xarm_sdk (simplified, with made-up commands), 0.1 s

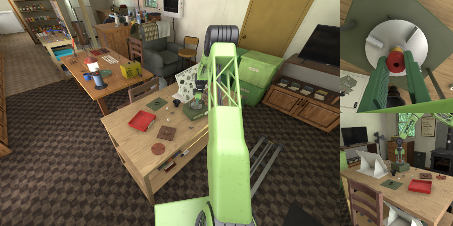R 930 -185 119, 0 0 -100, -94 35 0, 24. Base. Head -8 43. Camera 22 183 892, 72 -10 -68, -14 -99 0
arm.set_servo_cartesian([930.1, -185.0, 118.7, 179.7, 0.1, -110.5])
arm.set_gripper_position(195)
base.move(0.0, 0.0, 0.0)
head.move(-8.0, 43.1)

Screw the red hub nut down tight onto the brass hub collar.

arm.set_servo_cartesian([929.9, -185.1, 118.8, 179.7, 0.1, -129.9])
arm.set_gripper_position(119)
head.move(-8.1, 43.0)
